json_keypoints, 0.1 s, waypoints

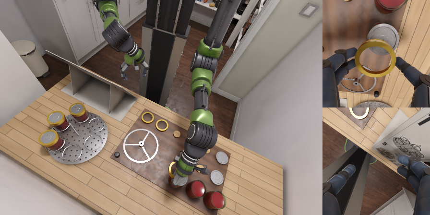R 183 -71 231, 0 0 -100, 53 -85 0, 77, tips 0 -48 146, 12 46 146, -12 46 147. L 537 249 145, -1 0 -100, 99 -14 0, 65, tips 0 41 145, 12 -41 147, -12 -41 147. Base. Camera 703 122 800, -56 -2 -83, -26 95 15
{"right": {"points": [183.5, -71.3, 351.0, 157.7, -30.2, 230.9, 209.1, -112.6, 231.0], "thumb": [0.0, -47.8, 145.8], "index": [11.5, 46.4, 146.3], "middle": [-11.5, 46.4, 146.6]}, "left": {"points": [537.4, 249.9, 265.5, 578.8, 243.6, 145.3, 494.6, 255.3, 145.7], "thumb": [0.0, 41.0, 145.4], "index": [11.5, -41.3, 146.5], "middle": [-11.5, -41.1, 146.9]}, "base": [0.0, 0.0, 0.000]}

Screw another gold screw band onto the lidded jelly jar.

{"right": {"points": [182.5, -71.5, 351.1, 156.5, -30.3, 231.0, 208.2, -113.1, 231.1], "index": [11.5, 46.8, 146.3], "middle": [-11.5, 46.2, 146.5]}, "left": {"points": [551.6, 260.9, 264.8, 587.4, 257.6, 144.9, 516.3, 264.1, 144.8], "thumb": [0.0, 28.3, 144.2], "index": [11.5, -29.8, 145.5], "middle": [-11.5, -30.5, 146.0]}, "base": [0.7, 0.3, 0.000]}
